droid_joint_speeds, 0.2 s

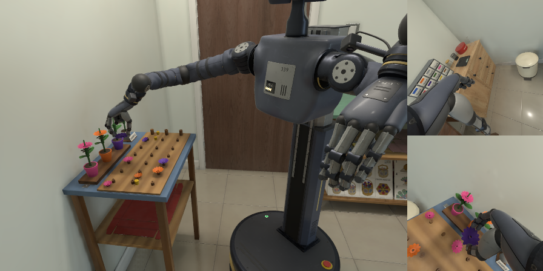R joints 57 59 -56 100 41 -80 64, 595 -380 165, 2 -1 -100, 88 -48 2, 40, tips 15 20 124, 24 73 125, 6 76 125, -10 42 56, -22 42 51. L joints 18 74 23 117 78 -100 21, 423 441 360, 0 0 -100, -100 0 0, 96, tips 15 12 123, 21 -106 124, 4 -106 125, -13 -107 122, -28 -104 102. Torso joints 672. Base. Camera 803 624 588, -46 -78 -43, -85 53 -5

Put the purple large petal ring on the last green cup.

[0.04, 0.36, 0.20, -0.18, 0.35, 0.19, -0.47, 0.74, 0.000, 0.000, 0.000, 0.000, 0.000, 0.000, 0.000, 0.000, 0.000, 0.000, 0.000, 0.000, 0.000, 0.000, 0.000, -0.01, -0.01, 0.01, 0.00, 0.00, -0.01, -0.01, 0.00, 0.000, 0.000, 0.000, 0.000, 0.000, 0.000, 0.000, 0.000, 0.000, 0.000, 0.000, 0.000, 0.000, 0.000, 0.000, 0.000, 0.000, 0.000, 0.00]
